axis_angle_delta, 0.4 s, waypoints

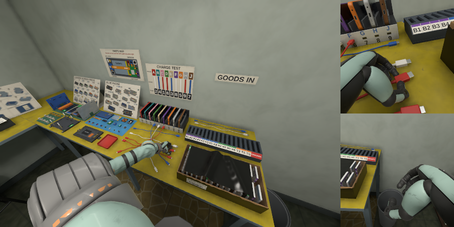R 376 -289 1015, 2 57 -82, 100 -4 0, 14, tips 14 21 91, 14 58 91, 6 37 62. L 404 388 798, 33 -47 -82, -82 -57 0, 5, tips 15 -26 90, 15 -51 91, 5 -37 60. Base. Head 44 35. Camera 84 60 1462, 56 57 -60, 69 -72 -4

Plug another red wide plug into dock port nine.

right position: 0.0 0.0 0.0; thumb: 0.0 0.0 0.0; index: 0.0 0.1 0.0; middle: 0.0 0.0 0.0
left position: -0.2 0.3 1.7; rotation: -0.26 0.93 0.25 0.1; gripper: 0.0; thumb: 0.1 -1.1 -0.5; index: 0.3 1.2 -0.6; middle: 0.0 0.0 -0.5
base: 0.0 0.0 0.0
